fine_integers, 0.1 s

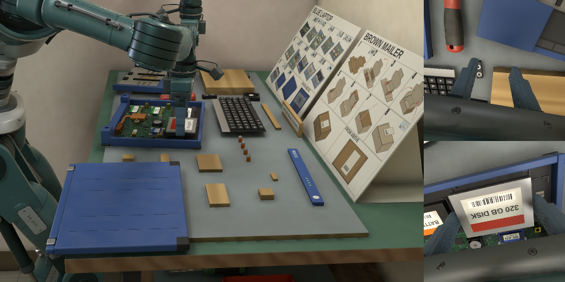R 384 -195 45, 0 0 -100, -36 -93 0, 99. L 506 123 123, 0 0 -100, 38 92 0, 44. Base. Camera 3 -1402 506, 33 87 -37, 94 -34 3
38441,-19489,4488,-30837,5823,-14,9928,50566,12303,12283,6100,30793,-40,4377,0,0,0

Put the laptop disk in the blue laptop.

38440,-19490,3988,-30837,5817,-25,8671,50552,12302,12272,6100,30791,-40,4377,-1,-6,-4
